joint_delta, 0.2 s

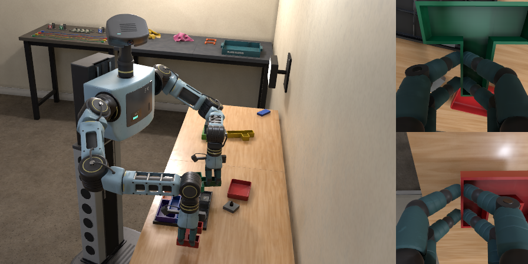R joints 56 55 -57 83 -109 91 95, 520 -355 89, 0 0 -100, -30 96 0, 0, tips 19 -6 130, 19 6 130, -19 6 130, -19 -6 130. L joints 60 18 -72 92 61 -98 9, 450 22 84, 1 0 -100, -51 86 0, 0, tips 19 6 130, 19 -6 131, -19 -6 130, -19 6 130. Torso joints 673. Base. Camera 962 -1339 1034, -36 82 -45, 91 42 5

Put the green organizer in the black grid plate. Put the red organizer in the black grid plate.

R500500500500501501501500t500522486i500466473m500465472r500535473 L515371466398485522439500t500475484i500538469m500535472r500465472 B500500500
